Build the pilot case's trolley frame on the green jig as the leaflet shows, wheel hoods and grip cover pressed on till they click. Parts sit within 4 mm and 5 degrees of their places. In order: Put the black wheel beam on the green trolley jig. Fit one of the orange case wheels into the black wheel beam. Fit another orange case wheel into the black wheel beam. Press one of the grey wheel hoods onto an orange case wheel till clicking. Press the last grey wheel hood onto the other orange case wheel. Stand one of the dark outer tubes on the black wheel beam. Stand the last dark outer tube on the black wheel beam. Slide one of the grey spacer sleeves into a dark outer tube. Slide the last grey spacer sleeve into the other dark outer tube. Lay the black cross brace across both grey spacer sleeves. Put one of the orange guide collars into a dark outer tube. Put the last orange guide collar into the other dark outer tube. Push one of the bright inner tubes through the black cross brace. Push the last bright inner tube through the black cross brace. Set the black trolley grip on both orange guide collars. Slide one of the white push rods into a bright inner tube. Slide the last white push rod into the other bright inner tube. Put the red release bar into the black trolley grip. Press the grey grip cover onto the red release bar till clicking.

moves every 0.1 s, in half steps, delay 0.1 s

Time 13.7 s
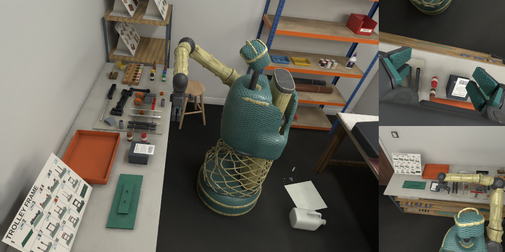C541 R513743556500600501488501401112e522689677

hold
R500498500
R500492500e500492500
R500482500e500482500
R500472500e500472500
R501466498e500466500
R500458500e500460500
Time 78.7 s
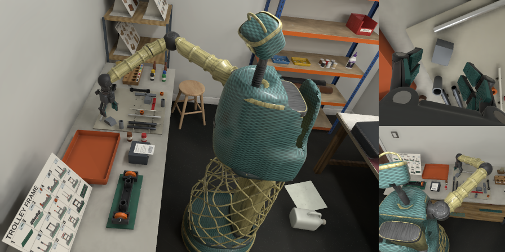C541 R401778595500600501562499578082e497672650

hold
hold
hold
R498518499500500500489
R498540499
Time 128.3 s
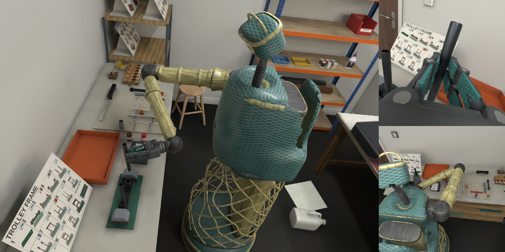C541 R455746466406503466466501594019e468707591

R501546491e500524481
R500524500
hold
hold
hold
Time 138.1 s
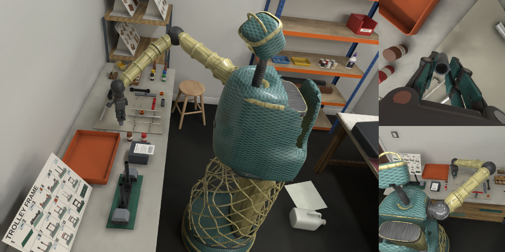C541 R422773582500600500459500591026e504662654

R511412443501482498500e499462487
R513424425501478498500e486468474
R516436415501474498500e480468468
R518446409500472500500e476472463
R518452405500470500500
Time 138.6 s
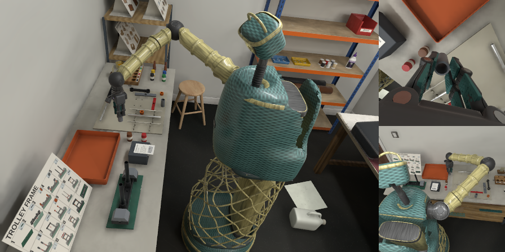C541 R426753563500600501441499581026e500653647

R519460403500470500500
R519462400500470500500
R520466399500470500500
R520466399498470499500
R521468401498468499500
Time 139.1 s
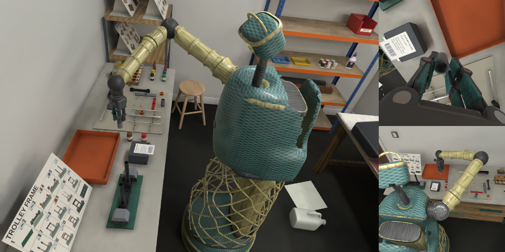C541 R431743536500600502421499561026e491646633

R519466400500468500500
R520466399500470500500
R521466397498470499500e470490436
R521468401497468501500e472496437
R521468401499468502500e472494432
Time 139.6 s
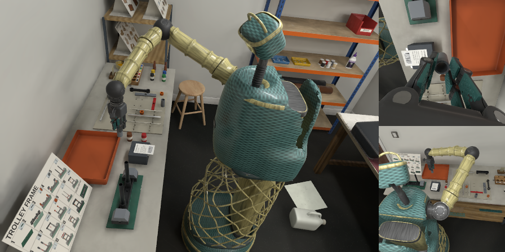C541 R437734509500600501406499534026e483642615

R521468401500470500500e474490426
R520468399500470500500
R520468399500470500500
R521468401499470502500
R520468399497468501500
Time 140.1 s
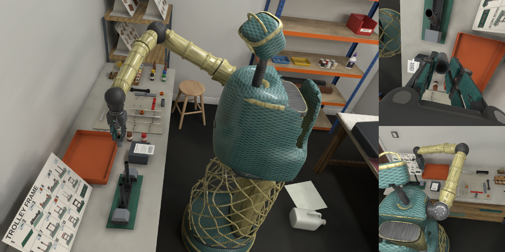C541 R442726481499600501400499506026e477639593

R522468400498468499500
R521468401500470500500
R519468400499470502500
R520474399499468502500
R521480397500468500500
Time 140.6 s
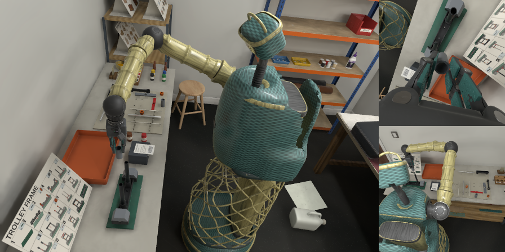C541 R447718457499600501402499480026e474638575

R521494397500470500500
R521512401499470502500
R518538421497476501500
R511558445497482501500
R505556474
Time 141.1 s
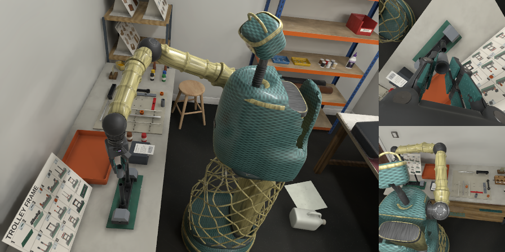C541 R453723431500600501411500454026e472645549

R502542494
R502520501
R502506501500500500500
hold
R500502500
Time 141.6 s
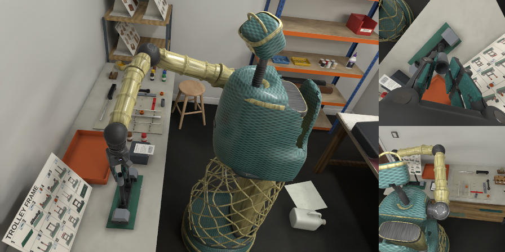C541 R453729430499600500412499453026e471648548

hold
hold
hold
R501500503
hold
hold
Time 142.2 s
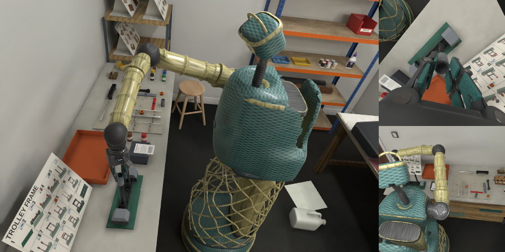C541 R453729430499600500412499453026e471648548

hold
hold
R500504500
R500510500
R500514500501500498500
R500516500
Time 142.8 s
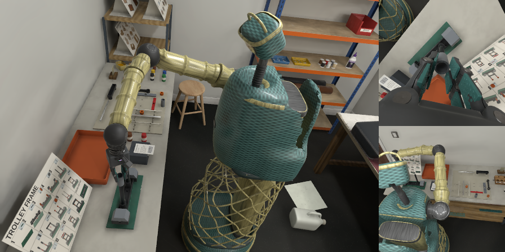C541 R453731430500600500412500453026e471649548

R500518500
R500524500
R500536500
R501550498
R501558498
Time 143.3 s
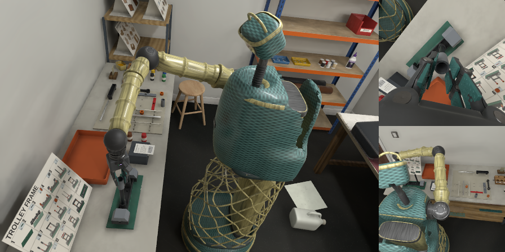C541 R453740430500600501412500453026e469653547

R500560500
R500560500
R502560501
R500558500
R499558502
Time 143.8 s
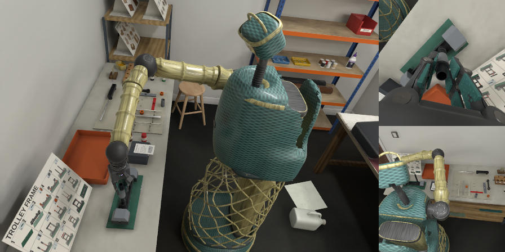C541 R452756430500600501412500453026e468662545

R500556500
R500546500
R502534501
R500520500
R501508498
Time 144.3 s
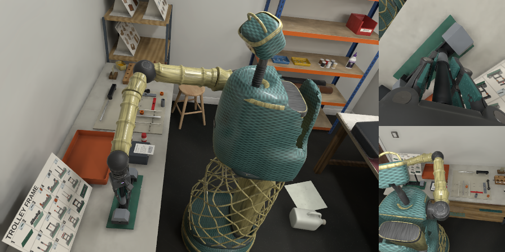C541 R452768430500600501412500453026e467669543

hold
hold
hold
R500500500500500500520
hold
hold
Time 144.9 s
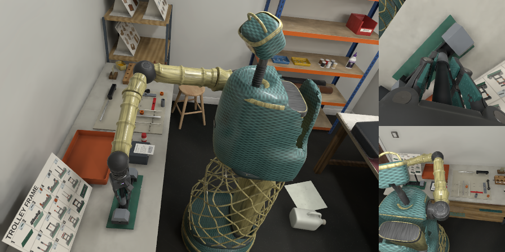C541 R452768430500600500412500453036e467669543

hold
R500488500500500500503
R500470500
R500444500500500500507
R500420500
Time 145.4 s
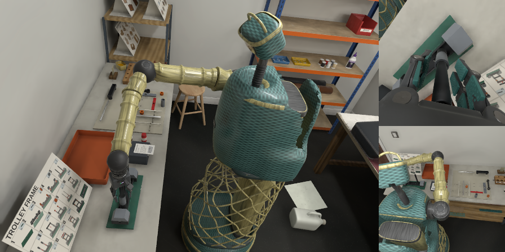C541 R452765430500600500412500453049e467667543

R500408500500500500507
R500406500
R502420501
R500442500
R500470500
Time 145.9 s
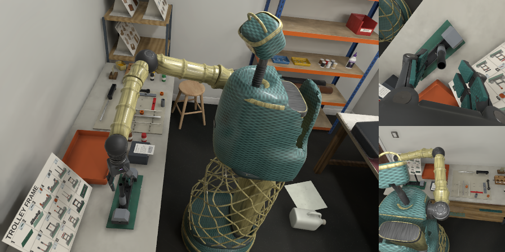C541 R453741430500600500412500453063e469654547

R498488499
R500500500502500501503
hold
R503500499500500500500
hold
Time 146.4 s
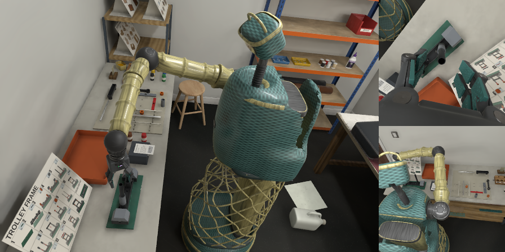C541 R452739430499600501412500453066e470653547

hold
R500480504
R501460513
R508452543
R512458577
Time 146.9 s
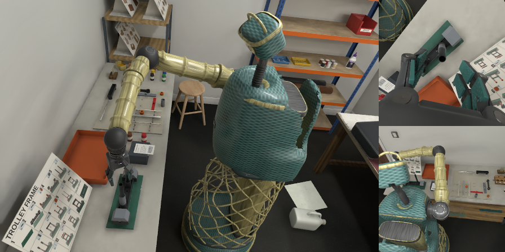C541 R453733432499600501412500453067e470649552

R514472600500502500500
R518492609
R517506611
R518512609
R517518611501502498500
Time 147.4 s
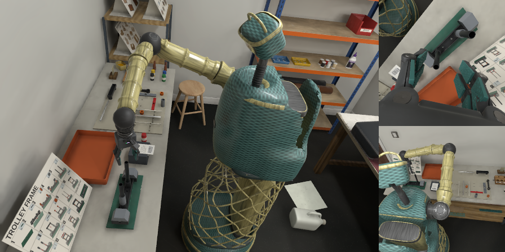C541 R457729460499600500412499453067e472643580

R517520611
R517520611
R518520609501502498503
R518522609501502498503
R518522609
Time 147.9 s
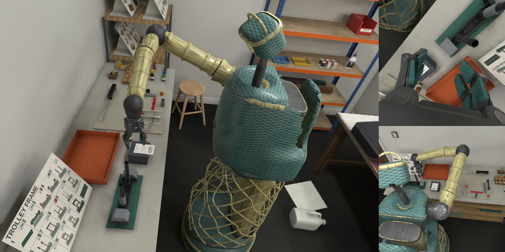C541 R461735489499600500411499455070e479644608

R518522609e539516601
R518520609501502498500e543518599
R518522609e549518598
R516520608e556514598
R516522608e560520596
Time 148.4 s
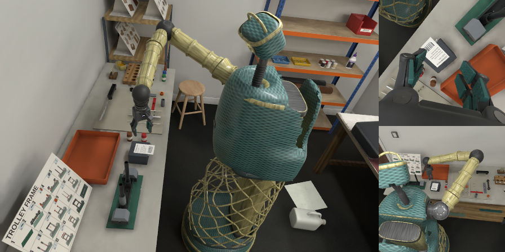C541 R466741519500600500410500456069e492649635

R516520608503502499500e564522593
R517520606
R517520606
R517520606500502500500
R517520606
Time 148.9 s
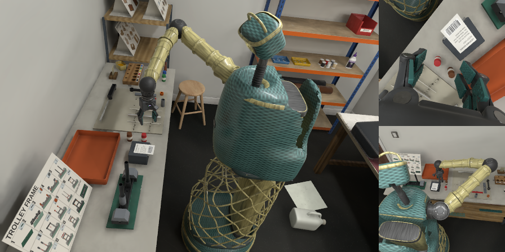C541 R471746549500600500410500456070e512655660

R516520608e591534577
R516522608503502499500e593542574
R516522608
R516520608
R516520605
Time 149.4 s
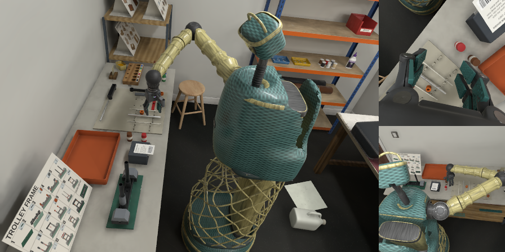C541 R475752576500600500409500458069e534663677

R516520605503502499500
R515520607
R515520607502502501500
R515520610502502501500
R516520608
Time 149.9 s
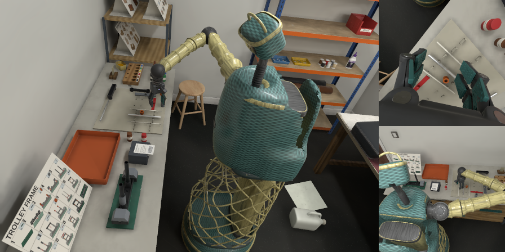C541 R479758608500600500409500459070e568677691

R515520607503502499500
R515522607
R515526607
R516528605
R513534599502502501500
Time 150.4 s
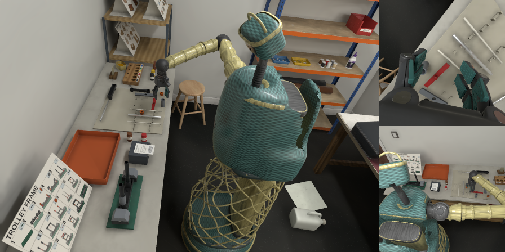C541 R484764637500600500408500460069e591689694

R511538586
R507536556
R503532528
R499518509
hold
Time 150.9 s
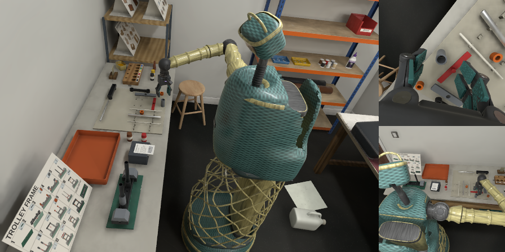C541 R486774654500600500408500460069e598693694

hold
hold
hold
hold
hold
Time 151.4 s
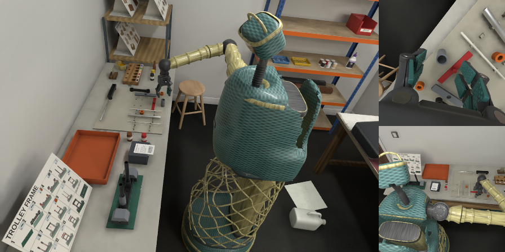C541 R486774654500600501408500460070e598693694

R499498497
hold
hold
R499498497
hold
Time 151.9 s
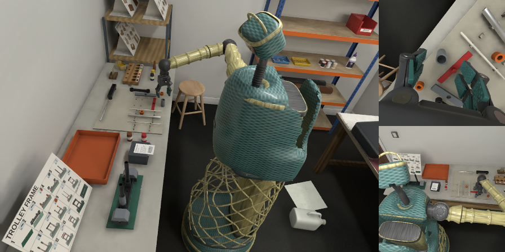C541 R486774653500600501408500461070e598693694

R501508498501500498480
R501522498
R500534500
R500544500498502499500
R500542500
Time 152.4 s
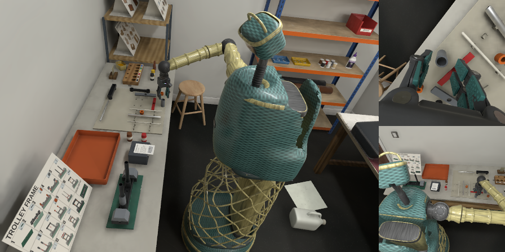C541 R486778653501600501408501461050e596692694

R501528498
R501516498
R499510497
R499506497
hold
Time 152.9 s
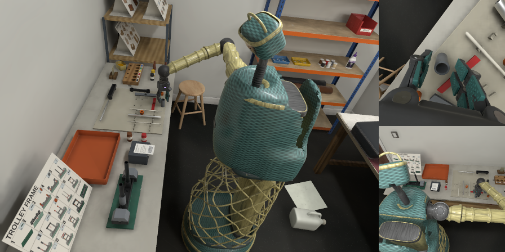C541 R486786653501600500408501461050e593691694

hold
R501498498500500500467
hold
hold
hold
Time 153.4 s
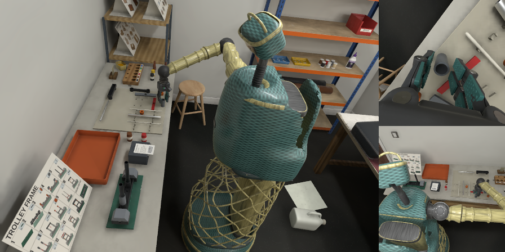C541 R486786653501600500408501461027e593691694

hold
hold
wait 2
R500480500
R500456500
R500428493
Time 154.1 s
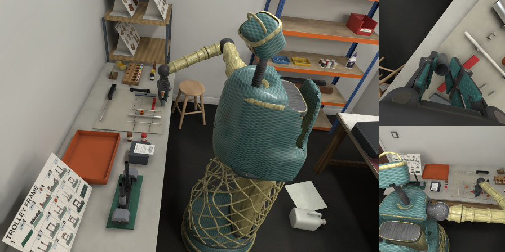C541 R486782654501600500408501461027e595692694

R497412482
R493410460
R488418438501498498500
R484432418
R484446407500498500500
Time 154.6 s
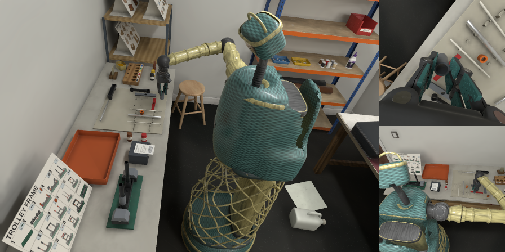C541 R484760641501600501408501461026e591689694

R484458399
R483464397e422458492
R482470395498498499500e415460488
R483476394e409456482
R481478393
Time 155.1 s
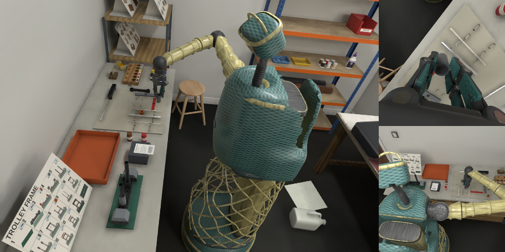C541 R479751614501600501409501459026e569677692

R481478393499498502500
R481478393
R483480394498498499500
R483480394498498499500
R481480393e401458446
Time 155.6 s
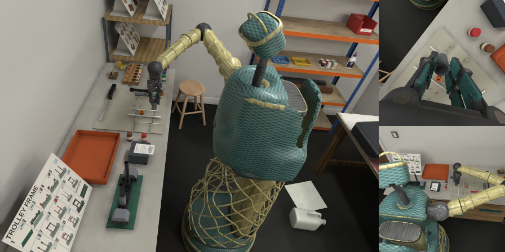C541 R474745585501600502409501458026e542663681

R481478393497498501500e406464442
R481478393e408462436
R480478394e412464434
R481480393500498500500e410468426
R481480393
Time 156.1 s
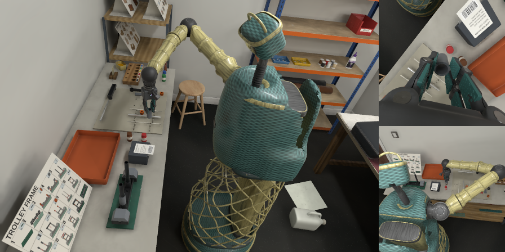C541 R469740557501600501410501456026e517653663

R481480393497498501500
R483480394497498501500
R482480395
R482480395e436478414
R482478395499498502500e440484412
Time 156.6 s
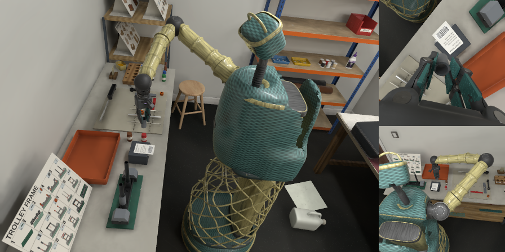C541 R464734528501600501411501455026e497645640

R483478394e444486409
R481478393
R480480394498498499500
R482480395
R482482395499498502500
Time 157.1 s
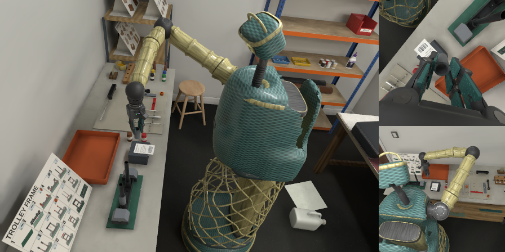C541 R460729502501600501411501454026e485641619

R482482395
R483484394499498502500
R482488395
R482496403
R485506412499498502500
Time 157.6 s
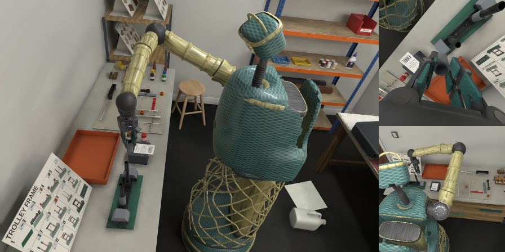C541 R455725471500600501412501453027e475639586

R490516441
R495522471
R497516493
hold
R499500502
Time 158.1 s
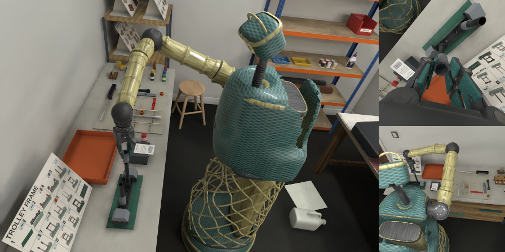C541 R453729463500600501412500452027e473641578

hold
hold
R500500500
hold
R502500501
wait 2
R500500500
hold
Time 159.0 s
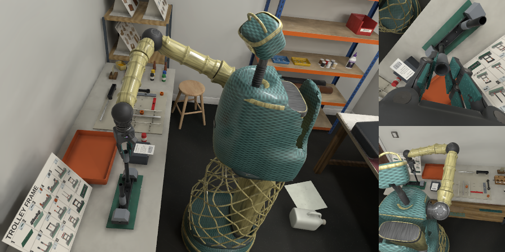C541 R453729463500600501412500452027e473641578

R500504500
R500510500499500497500
R500514500
R500514500
R500512500
R500512500
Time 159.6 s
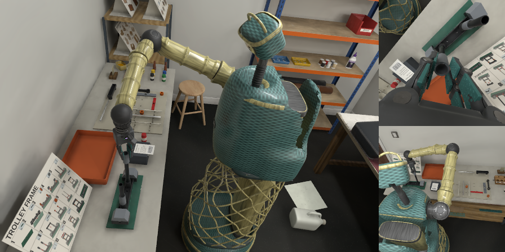C541 R453732463501600500412501452027e472644578

R500516500
R500522500
R501534498
R501546498
R500554500
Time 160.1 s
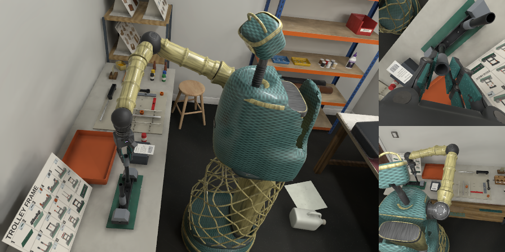C541 R453739463501600501412501452027e471648577

R500558500
R503558499
R500558500
R500558500
R501558498e490538494
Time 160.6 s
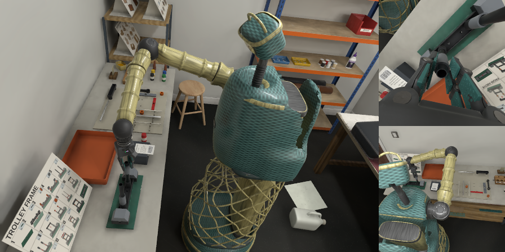C541 R453755463501600501412501452027e468656575

R502554501
R500550500
R500538500
R500526500
R500512500
